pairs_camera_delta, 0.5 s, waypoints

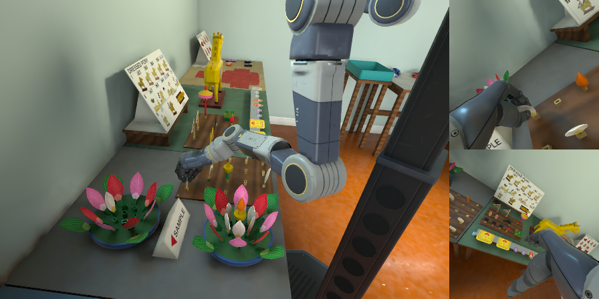R 374 -399 1060, -5 85 53, -94 -22 25, 96, tips 15 -12 123, 21 106 124, 4 106 125, -13 107 122, -28 104 102. L -126 97 862, -27 80 53, 96 28 6, 0, tips 15 -39 124, 24 -54 126, 6 -55 125, -10 -40 64, -21 -39 57. Base. Camera 604, 5 -85 -53

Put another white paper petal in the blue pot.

R: position x=+0 y=+0 z=+0 thumb thumb_x=+0 thumb_y=+0 thumb_z=+0 | L: position x=+1 y=-13 z=-8 grip=+1 thumb thumb_x=+1 thumb_y=-3 thumb_z=-1 index index_x=+0 index_y=+2 index_z=+0 middle middle_x=+0 middle_y=+1 middle_z=+0 ring ring_x=+0 ring_y=+0 ring_z=+0 little little_x=+0 little_y=+0 little_z=-1 | base forward=+0 left=+0 turn_left=+0.0
